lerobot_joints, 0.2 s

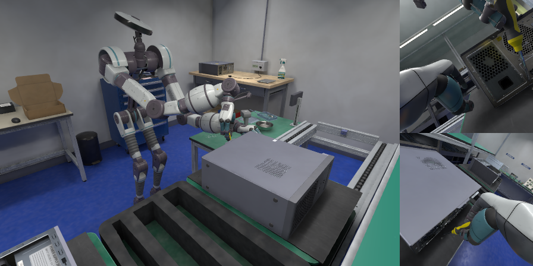R joints 80 -5 -31 61 -15 -115 90, 905 -38 1012, 8 3 -100, 28 -96 0, 7, tips 24 38 153, 25 75 155, 9 56 79. L joints 51 -1 -2 73 -152 16 151, 1002 121 923, 78 -11 -62, -60 13 -79, 24, tips 21 -27 153, 22 -89 155, 9 -54 93. Torso joints 495. Base. Camera 1519 -888 1496, -63 66 -41, 72 69 -1
{"right_j1.pos": 79.6, "right_j2.pos": -5.1, "right_j3.pos": -31.1, "right_j4.pos": 61.1, "right_j5.pos": -14.8, "right_j6.pos": -115.0, "right_j7.pos": 90.4, "right_grip.pos": 6, "right_thumb_x.pos": 23.9, "right_thumb_y.pos": 37.6, "right_thumb_z.pos": 152.8, "right_index_x.pos": 24.9, "right_index_y.pos": 74.9, "right_index_z.pos": 154.6, "right_middle_x.pos": 9.1, "right_middle_y.pos": 56.1, "right_middle_z.pos": 78.7, "left_j1.pos": 51.2, "left_j2.pos": -1.1, "left_j3.pos": -2.2, "left_j4.pos": 72.7, "left_j5.pos": -151.8, "left_j6.pos": 15.8, "left_j7.pos": 150.6, "left_grip.pos": 20, "left_thumb_x.pos": 21.3, "left_thumb_y.pos": -27.3, "left_thumb_z.pos": 153.3, "left_index_x.pos": 22.0, "left_index_y.pos": -88.8, "left_index_z.pos": 154.7, "left_middle_x.pos": 8.7, "left_middle_y.pos": -54.4, "left_middle_z.pos": 92.9, "t1.pos": 494.7, "forward.pos": 0.0, "left.pos": 0.0, "turn_left.pos": 0.0}

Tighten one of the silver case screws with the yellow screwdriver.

{"right_j1.pos": 79.3, "right_j2.pos": -4.9, "right_j3.pos": -31.5, "right_j4.pos": 61.2, "right_j5.pos": -14.5, "right_j6.pos": -114.9, "right_j7.pos": 90.7, "right_grip.pos": 0, "right_thumb_x.pos": 27.5, "right_thumb_y.pos": 59.8, "right_thumb_z.pos": 145.7, "right_index_x.pos": 27.8, "right_index_y.pos": 53.8, "right_index_z.pos": 146.7, "right_middle_x.pos": 9.1, "right_middle_y.pos": 56.1, "right_middle_z.pos": 78.8, "left_j1.pos": 51.2, "left_j2.pos": -1.1, "left_j3.pos": -2.2, "left_j4.pos": 72.7, "left_j5.pos": -151.8, "left_j6.pos": 15.8, "left_j7.pos": 150.6, "left_grip.pos": 20, "left_thumb_x.pos": 21.5, "left_thumb_y.pos": -27.6, "left_thumb_z.pos": 153.4, "left_index_x.pos": 21.8, "left_index_y.pos": -88.7, "left_index_z.pos": 154.7, "left_middle_x.pos": 8.6, "left_middle_y.pos": -54.0, "left_middle_z.pos": 92.7, "t1.pos": 494.7, "forward.pos": 0.0, "left.pos": -0.1, "turn_left.pos": 0.0}
